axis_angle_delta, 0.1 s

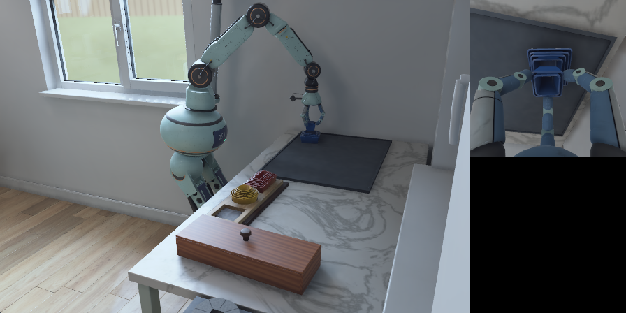R 467 168 104, 1 -1 -100, 37 93 -1, 51, tips 0 -35 146, 30 17 146, -26 15 145. Base. Camera 994 -1750 700, -41 84 -36, 90 43 -4

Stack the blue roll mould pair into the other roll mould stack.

position: 0.1 0.1 -1.5; rotation: -0.10 1.00 0.02 0.5; gripper: 3.6; thumb: 0.0 0.9 -0.2; index: -1.0 -1.1 -0.5; middle: 0.6 -0.3 -0.2
base: 0.0 0.0 0.0
